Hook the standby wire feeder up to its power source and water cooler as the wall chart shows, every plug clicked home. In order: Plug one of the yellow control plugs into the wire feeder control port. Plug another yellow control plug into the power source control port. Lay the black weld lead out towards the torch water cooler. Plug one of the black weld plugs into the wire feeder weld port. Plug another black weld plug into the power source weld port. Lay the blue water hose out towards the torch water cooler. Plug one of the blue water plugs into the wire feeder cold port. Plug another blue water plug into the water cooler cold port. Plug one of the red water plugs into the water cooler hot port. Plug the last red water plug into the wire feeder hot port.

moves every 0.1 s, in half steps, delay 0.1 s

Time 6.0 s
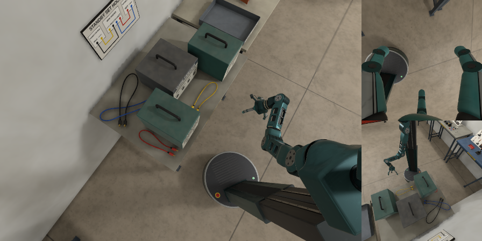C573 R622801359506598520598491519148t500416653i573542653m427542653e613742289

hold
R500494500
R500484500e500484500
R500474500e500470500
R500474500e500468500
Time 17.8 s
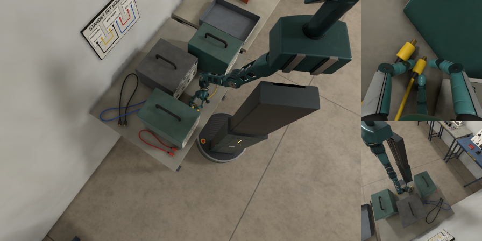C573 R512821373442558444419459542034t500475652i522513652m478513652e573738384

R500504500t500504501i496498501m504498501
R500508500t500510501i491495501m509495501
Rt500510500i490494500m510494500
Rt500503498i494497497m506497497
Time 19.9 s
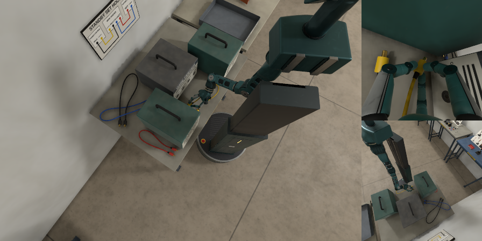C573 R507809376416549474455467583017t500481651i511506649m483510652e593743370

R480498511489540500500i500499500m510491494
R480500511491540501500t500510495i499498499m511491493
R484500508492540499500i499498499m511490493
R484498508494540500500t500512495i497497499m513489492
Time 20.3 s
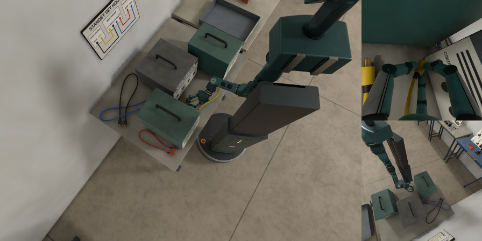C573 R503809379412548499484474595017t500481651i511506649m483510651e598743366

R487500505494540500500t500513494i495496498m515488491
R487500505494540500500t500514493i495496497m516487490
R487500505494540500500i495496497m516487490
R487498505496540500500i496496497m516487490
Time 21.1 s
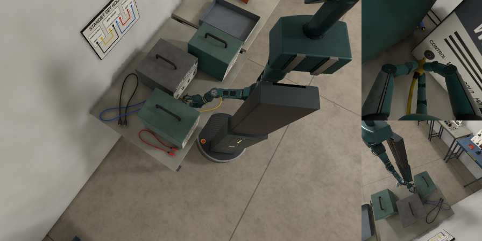C573 R497809383423551538533481592017t500481651i510506649m483510651e603743365

Ri502500501m510490494
R500500500i502500501m510490494
Ri501499500m510489493
R500500500t500510495i501499500m510489493
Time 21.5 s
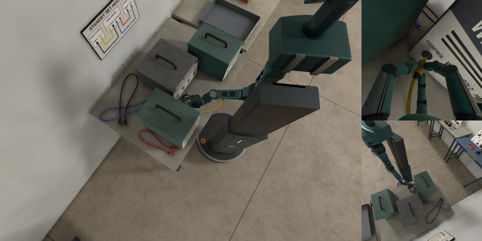C573 R497809384423550540536482592018t500481651i512507650m483510651e603743365

R491504505499502497500i500499500m510489493
R485504511498504495500i500499500m510489493
R485504509497504497500i500499500m510489493
R491502507i500499500m510489493
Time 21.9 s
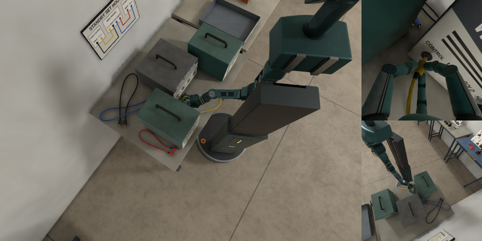C573 R495810385425553541537482591018t500481651i512507650m483510651e600743366

R493500506i500499500m510489493
R494498504i500499500m510489493
R492498503499502497500i501499500m510489493
R490498504498506495500i501499500m510489493
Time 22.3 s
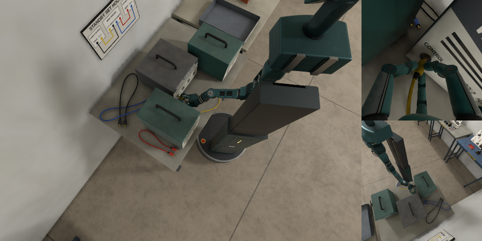C573 R493810386426553541537482591018t500481651i512507650m483510651e599743366

R490496504496508494500i501499500m510489493
R490494504496506494500i500499500m511489493
R492496503497504497500t500510495i494496496m512489493
Rt500512494m513487492
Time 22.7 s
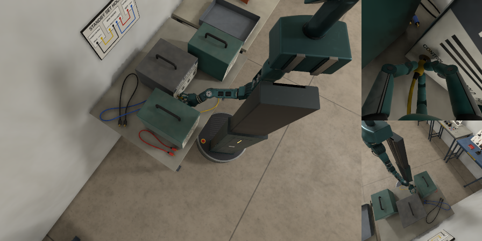C573 R492809387430557542541483590017t500482651i511506649m483510651e597743366

Rt500513494i493496496m515486491
Rt499514493i492496495m516486490
Ri493496496m515486490
R491500505500500500500m515486490
R488500508t500510495i495497497m512490493
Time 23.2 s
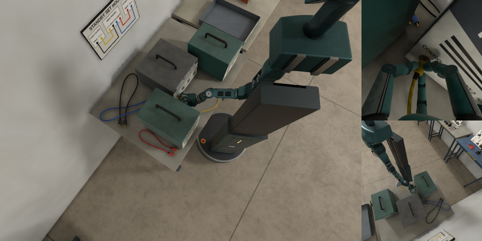C573 R492809387430557542541483590017t500482651i510506648m483510651e597743367

R491500505t500503499i498499499m504496498
R501500498t500499500i501500500m499500500
R506500496502498501500t500499500i501501500
R509500495501496503500t500498500i502501501m499501500
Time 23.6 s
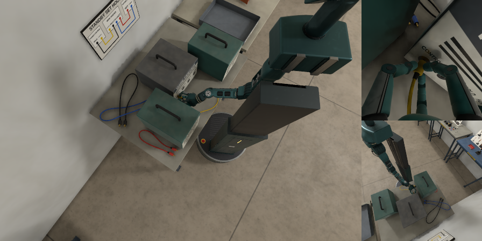C573 R491809387430557542540483590020t500480651i511506648m481511652e597743367

R513502490501494503500i503502501
R515504489501494503500i502501500m499500499
R516508487503494503500
R515514489503494503500t500500501i503502503m501500501
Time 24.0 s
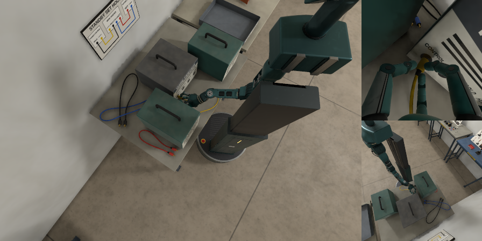C573 R494810385427555540537483591023t500479651i513507649m480511651e599743366

R510518491501494503500t500502502i502501504
R506518496t500503501i506503503m502499501
R503516497t500504500m503498500
Rt500506500m504498500
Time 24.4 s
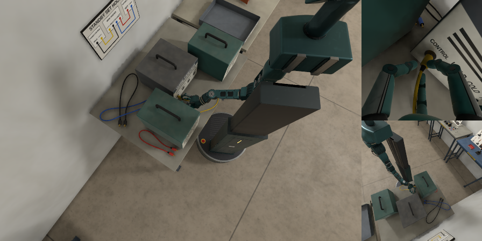C573 R496812383424553539535482592026t500481653i521512653m482510652e600743366

Rt500505500
Rt500505500i499499500m504498500
Rt500505500m504498500
Rt500505500i499499500m504498500
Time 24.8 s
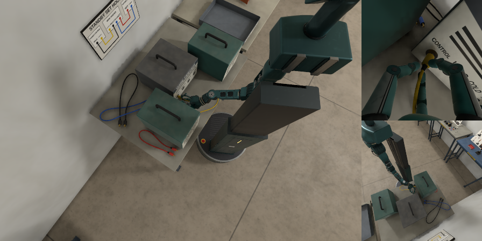C573 R496813383425553539535482592020t500488653i523513653m486508652e600743366

Rt500505500m504498500
Rt500505500m504498500
Rm504498500
Rt500500499m504497500
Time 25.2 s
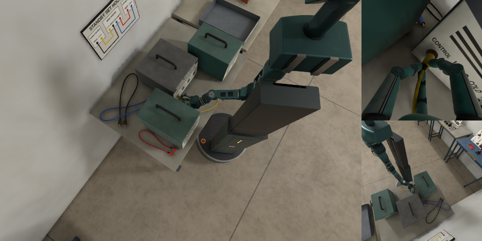C573 R496813383425553539535482592014t500492653i523513653m490506653e600743366

Rt500503499i498499499m501499499
Rt500508496i491495496m508496495
R495502502499500497500t500514494i484491493m514492491
R496492500492502488500t500516491i480488490m518490488
R494486500485504479500
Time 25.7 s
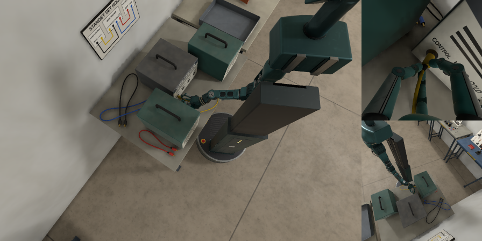C573 R495812383427558537535484592012t500494653i522513652m491505652e600743366

R485490509488504482500
R475498518
R467502523
R461502527499500497500
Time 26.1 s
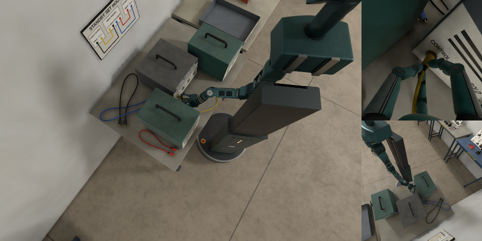C573 R495811383431563536534485593011t500494652i522513651m491505652e597743366

R459502526
R462502523
R471502518
R482500512
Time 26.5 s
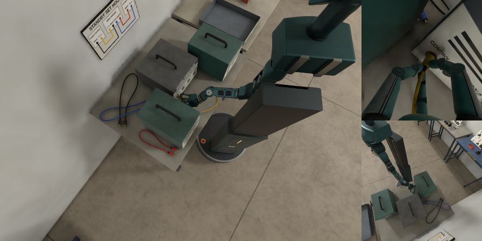C573 R494811384431563536534485593012t500494652i522513650m491505652e597743367

R491500505
R497500501
R499500502
hold
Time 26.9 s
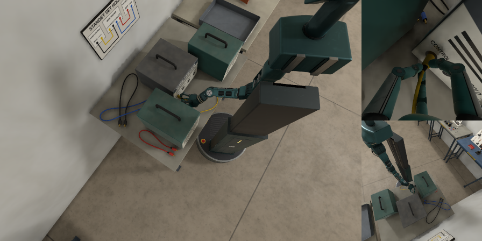C573 R495811384431563536534485593012t500494652i522513651m491505652e599744366

hold
R499500502500500500500t500512493i482490493m515491490
R500500500t500499497i489494497m504498496
R502500501502500501500t500486499i497498500m492505499
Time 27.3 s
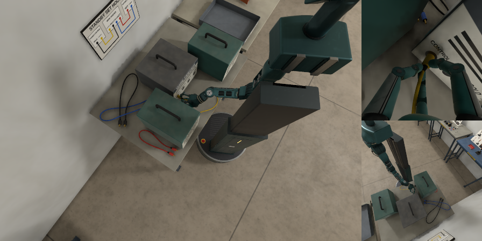C573 R495811384431562536534485593012t500493652i522513651m490506652e599743366

R502500501501500503500t500481500i500500501m488507500
R503502497502498505500t500482501m488507500
R503504497505498509500t500492501m491505501
R503506497507498509500m497502501
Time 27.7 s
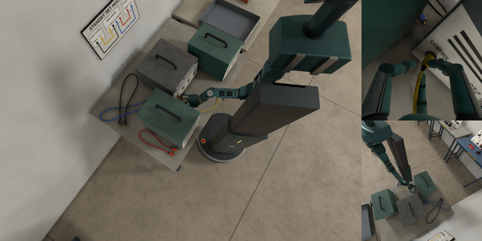C573 R495811383428559537534484593034t500474652i522513652m478513652e599743366

R505510498505498509500t500502500i498499500m501499501
R504512500504500506500t500505500i496498500m503498500
R504512502503500503500i499500500m504498500
Rt500504500m504497500
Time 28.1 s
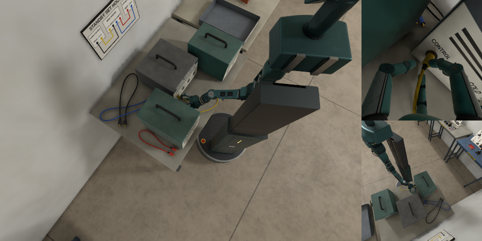C573 R495812383425554539534482592031t500478652i523513653m480512652e599743366

Rt500505500m504498500
Rm504498500
Rt500505500i498499499m504497500
R501504503t500505500m504497500
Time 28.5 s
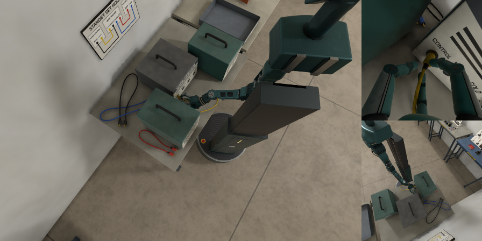C573 R495813383425554538534482592026t500483652i524514653m484509653e599743366

Rt500505500m505497500
Rt500505500i499499499m505497500
Rt500505500m505497500
Rt500505500m505497500
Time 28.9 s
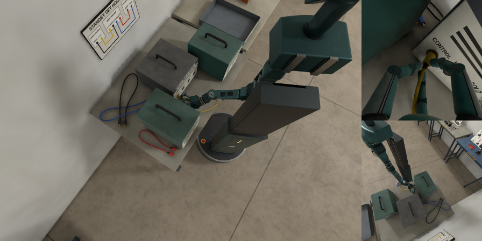C573 R496813383425554538534482592017t500490652i525515653m490506653e599743366

Rt500505500i499500500m505497500
Rt500505500m505497500
Rt500505500m506497499
Rt500502500m507496499
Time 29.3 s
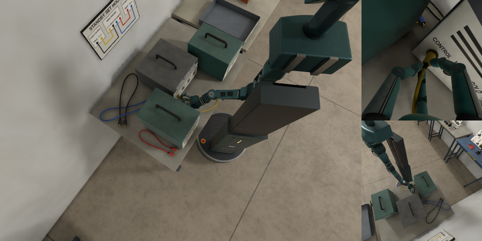C573 R496813383425554538534482592014t500493654i526515653m492504654e599743366

Rt500505497i495497498m507496496
R496496498496506494500t500509495i490494497m511494493
R493492497491510490500m511494493
R485492505493508491500t500509496i490494497m511494494
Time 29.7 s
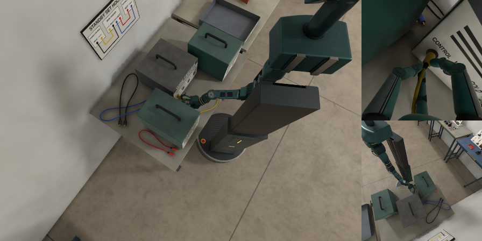C573 R495813383428557539537483591011t500494653i525514652m494503654e599743366

R477496514t500510495i489494496m512493492
R467500521t500510495i488493496m513492492
R460500524t500511494i487492495m514492491
R466500520t500512494i486492495m515491490
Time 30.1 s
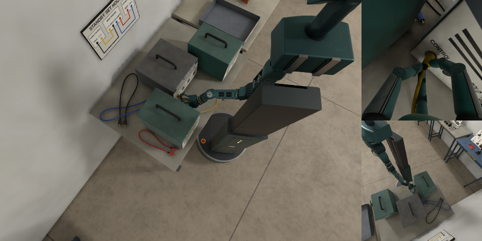C573 R493812384430559540538484591011t500494653i524514651m494504654e596743367

Rt500513493i485492495m517490489
R484500508t500514493i484491495m519489488
R495500502t500515492i483490494m520489487
R502500496t500516491i482490493m521488486
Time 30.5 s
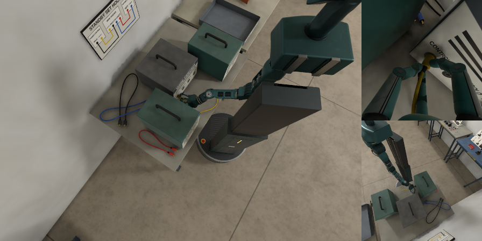C573 R493812384430559540538483591011t500494653i524514652m493504654e597744367

R509500493t500517490i481489492m522488485
hold
Rt500515491i483490493m520489486
R509502495t500517491i481489492m521488485
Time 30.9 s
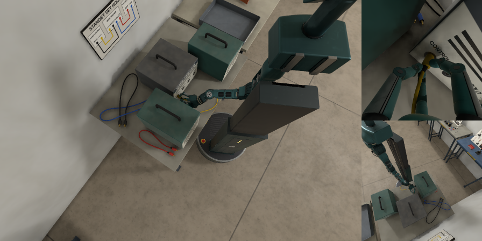C573 R493812384430559540538483591011t500494653i524514652m494504654e598743366

hold
Rt500516491
R509502495t500508494i485491494m513493490
R509500493t500492498i493496498m497502496
R512500492t500480500i498499500m486508498
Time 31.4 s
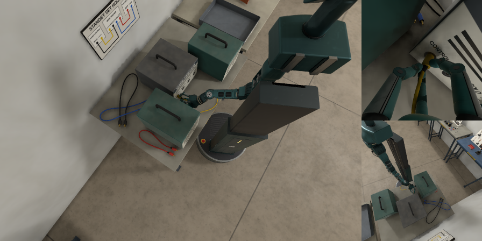C573 R493812384430559540538483591012t500493652i524514652m493504653e598743366

R512500492t500480500m484509499
R509498493m485509500
R506498496t500496500m488507500
hold
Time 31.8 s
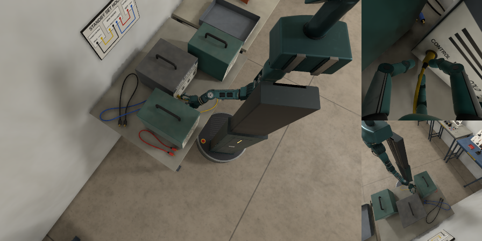C573 R495812383430559540538484591037t500474652i522513652m476514652e600743366

hold
hold
Rm500500501
R502494501m502499500
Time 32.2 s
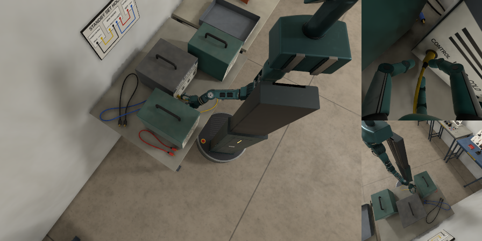C573 R495812383430559540538484591039t500474653i522513652m472516652e600743366

R506472502502498501500m503498500
R508450506503494499500m504498500
R508450508509484495500m504498500
R508464506517474490500
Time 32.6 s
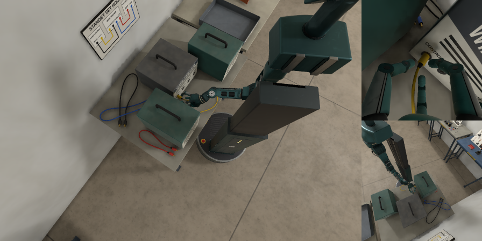C573 R497804384429559537532481593036t500474653i522513652m476514652e604743365

R512474503520468489500
R517478501520468489500
R521484496520468489500
R524488495518470488500
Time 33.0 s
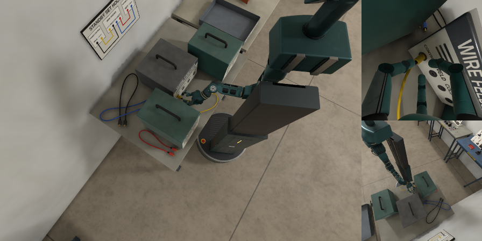C573 R501799383426561528505464593035t500474653i522513652m477513652e606743364

R516494498512482492500
hold
hold
R498500499500500500500
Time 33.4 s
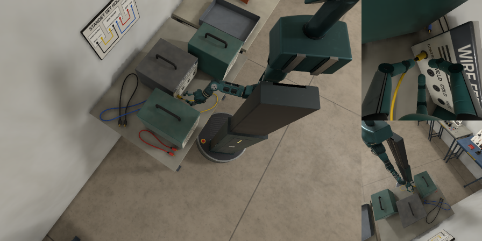C573 R502799383426562526500460592035t500474653i522513652m477513652e606743363

hold
R500500500
B500500501
B500500502
R501500503 B500500503
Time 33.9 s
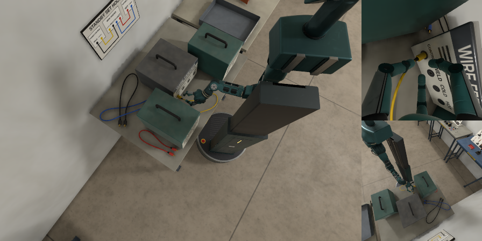C573 R502798383426561526499460592035t500474653i522513652m477513652e606743363

B500500504
R501500503 B500500505
R501500503500502500500 B500500505
R502500505 B500500506
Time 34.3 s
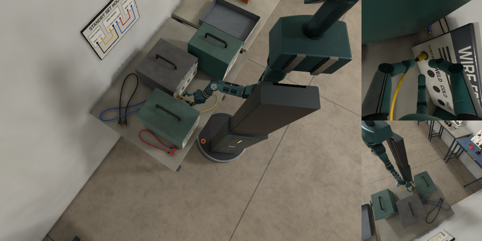C573 R502799382425562525498460592035t500474653i522513652m477513652e606743363

R503500508500502500500 B500500506
R503500508500502500500 B500500507
R503500508500502500500 B500500508
R502500510500504500500 B499500509
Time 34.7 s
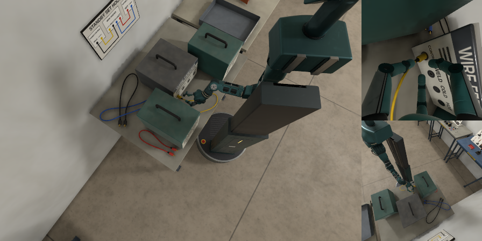C573 R502799382425561525498460592035t500474653i522513652m477513652e606743363

R504500510 B499500509
R504500510500504500500 B500500510
R506500511500504500500 B500500511
R505500515500504500500 B500500511
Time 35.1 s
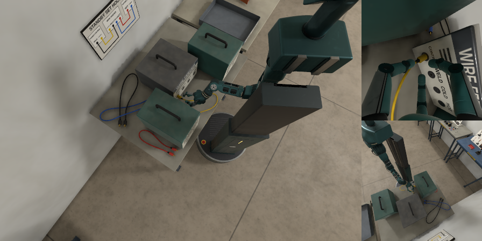C573 R502799381425562525498460592035t500474653i522513652m477513652e606743363

R505500515500504500500 B500500512
R505500515500504500500 B500500513
R506500516500506500500 B499500514
R506500516500506500500 B499500514
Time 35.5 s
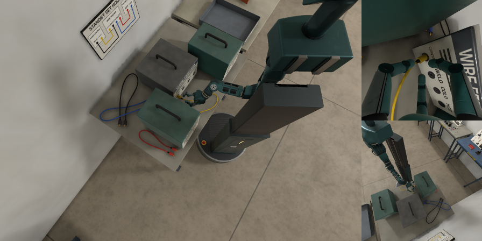C573 R501799381425562524497461592035t500474653i522513652m477513652e606743363

R508498518500506500500 B500500514
R507498520500506500500 B500500515
R507500520500506500500 B500500516
R507500520500506500500 B499500517
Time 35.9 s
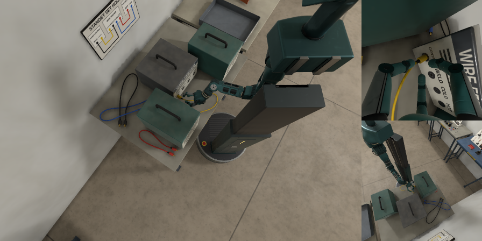C573 R501798381425562524497461592035t500474653i522513652m477513652e605743362

R507500520500506500500 B499500517
R509500521500506500500 B499500517
R509500521500508500500 B500500518
R510500524500508500500 B500500519
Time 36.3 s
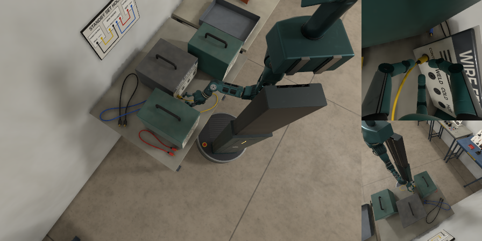C573 R501798380425562524497461592035t500474653i522513652m477513652e605743362

R509500525500508500500 B500500519
R509500525500508500500 B499500520
R509500525500508500500 B499500520
R510500524503508499500 B499500521
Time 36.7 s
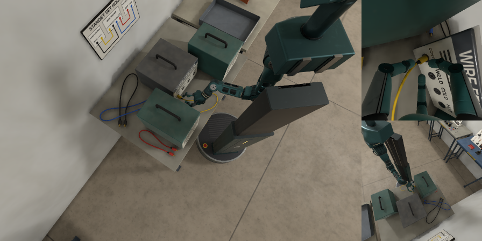C573 R501798380425562524497461592035t500474653i522513652m477513652e605743361

R511500526503508499500 B500500521
R510500528500508500500 B500500522
R511500531500508500500 B500500522
R510500528500510500500 B499500523
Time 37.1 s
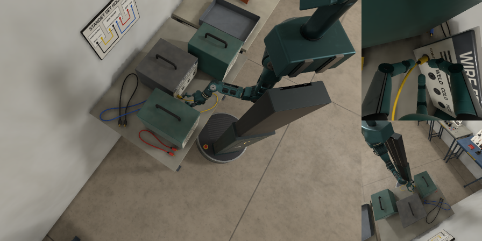C573 R501798380425562523496461592035t500474653i522513652m477513652e604742360

R510500528500510500500 B499500523
R511500531500510500500 B499500523
R511500531500510500500 B500500524
R511500531500510500500 B500500524
